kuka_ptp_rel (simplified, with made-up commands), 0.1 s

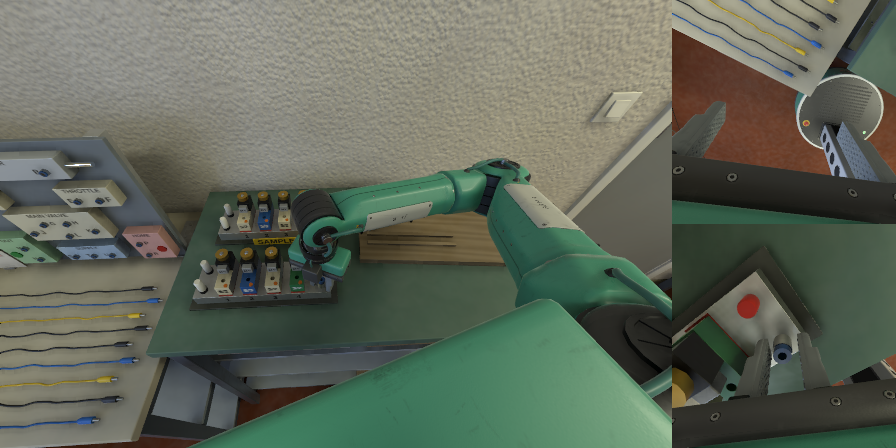R joints 70 35 -82 129 -106 97 -46, 400 -93 53, 0 0 -100, -67 -74 0, 26. L joints 7 98 16 123 110 -104 37, 382 449 290, 0 0 -100, 0 -100 0, 110. Torso joints 628. Base. Head -20 49. Camera 127 -25 566, 62 -23 -75, -34 -94 0

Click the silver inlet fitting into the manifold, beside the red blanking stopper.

R: PTP_REL {A1 0.63, A2 -0.07, A3 0.60, A4 0.23, A5 1.01, A6 0.52, A7 0.25}
L: PTP_REL {A1 0.04, A2 -0.05, A3 -0.01, A4 0.01, A5 -0.02, A6 -0.05, A7 0.01}
